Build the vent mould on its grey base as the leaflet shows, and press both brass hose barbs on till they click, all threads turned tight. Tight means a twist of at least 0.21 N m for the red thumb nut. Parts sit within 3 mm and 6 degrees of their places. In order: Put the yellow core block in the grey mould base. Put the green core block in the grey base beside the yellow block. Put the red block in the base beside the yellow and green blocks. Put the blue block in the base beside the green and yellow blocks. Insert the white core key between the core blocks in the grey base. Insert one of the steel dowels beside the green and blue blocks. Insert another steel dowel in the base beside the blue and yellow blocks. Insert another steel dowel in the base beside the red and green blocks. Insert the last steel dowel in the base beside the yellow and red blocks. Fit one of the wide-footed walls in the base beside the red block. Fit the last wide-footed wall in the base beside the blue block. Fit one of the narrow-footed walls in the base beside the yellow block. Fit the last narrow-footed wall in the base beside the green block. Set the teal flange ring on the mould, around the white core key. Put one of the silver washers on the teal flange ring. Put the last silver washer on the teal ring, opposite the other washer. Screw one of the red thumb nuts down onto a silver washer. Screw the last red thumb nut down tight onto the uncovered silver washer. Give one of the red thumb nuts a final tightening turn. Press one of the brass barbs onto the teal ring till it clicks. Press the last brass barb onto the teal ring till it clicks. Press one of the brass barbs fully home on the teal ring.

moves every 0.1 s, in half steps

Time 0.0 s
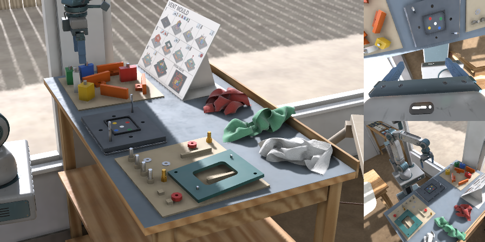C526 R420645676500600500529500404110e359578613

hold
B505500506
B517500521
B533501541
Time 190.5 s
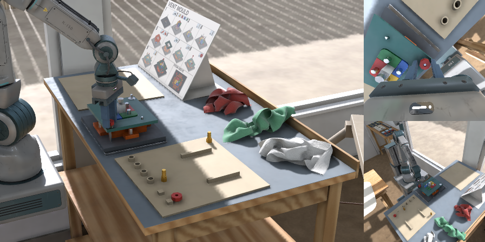C526 R444686643500600500475500403035e373578627

R500500500501386502500
R500498500501386502500
R500498500500386500500
R500500500500386500500
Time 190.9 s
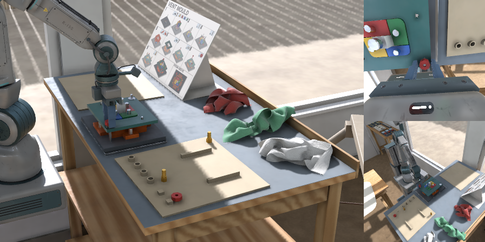C526 R444686642500600500551500414035e373578627

R500500500498386501500
R500500500498386501500
R500500500500386500500
R500500500500386500500
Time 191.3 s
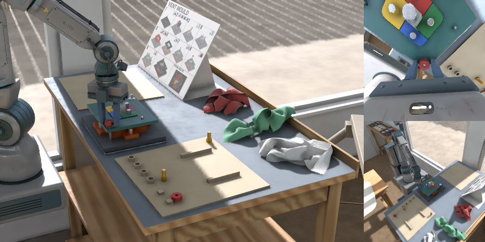C526 R444686643500600500597500475035e373578625

R500500500500386500500
R500500500500386500500
R499500498500386500500
R500500500500386500500
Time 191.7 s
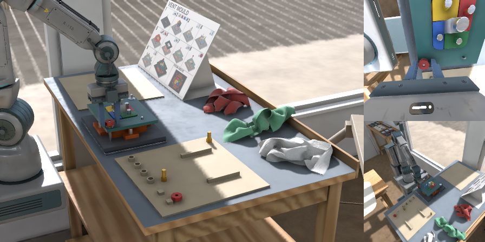C526 R444686642500600500586500551035e374578624

R500500500500410500500
R500500500500452500500
hold
R500500500499498498500
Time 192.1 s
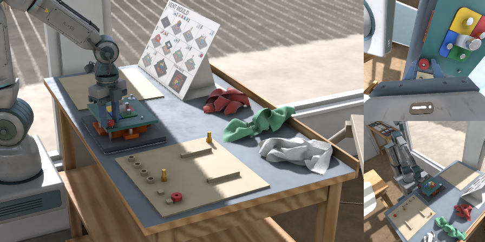C526 R444686643500600500566500575035e374578623

R500500500499500498465
hold
hold
hold
R503500501500522500500
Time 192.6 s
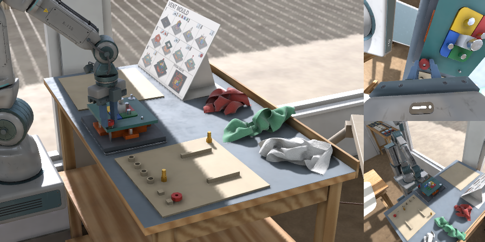C526 R444686642500600499566500575026e374578623

R503500501500562500500
R503500501500596500500
R503500501502608499500e499500512
R503498501502610499500
